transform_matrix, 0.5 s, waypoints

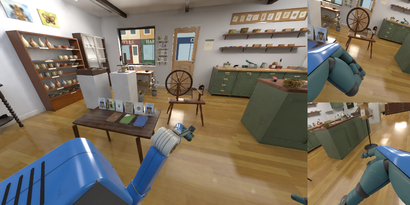R 534 -191 202, 65 51 -57, 62 -79 0, 92, tips 20 -27 117, 22 117 119, 6 44 74. L 535 182 202, 64 -51 -57, -62 -79 0, 0, tips 21 -44 81, 17 -47 124, 6 -43 74. Base. Head 42 25. Camera 123 61 565, 67 61 -43, 67 -74 0
right matrix: 0.448 0.618 0.646 0.534 0.353 -0.786 0.507 -0.191 0.821 0.000 -0.571 0.202; gripper: 0.092; thumb: 0.020 -0.027 0.117; index: 0.022 0.117 0.119; middle: 0.006 0.044 0.074
left matrix: 0.450 -0.619 0.643 0.535 -0.350 -0.785 -0.511 0.182 0.822 0.005 -0.570 0.202; gripper: 0.000; thumb: 0.021 -0.044 0.081; index: 0.017 -0.047 0.124; middle: 0.006 -0.043 0.074
base: 0.000 0.000 0.000
head: 0.734 0.438

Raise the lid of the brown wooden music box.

right matrix: 0.441 0.627 0.642 0.533 0.354 -0.779 0.517 -0.190 0.824 -0.001 -0.566 0.203; thumb: 0.020 -0.027 0.116; middle: 0.006 0.044 0.075
left matrix: 0.447 -0.619 0.646 0.534 -0.348 -0.785 -0.512 0.182 0.824 0.004 -0.566 0.203; index: 0.017 -0.048 0.125; middle: 0.006 -0.043 0.075
base: 0.020 0.000 -0.002
head: 0.736 0.438
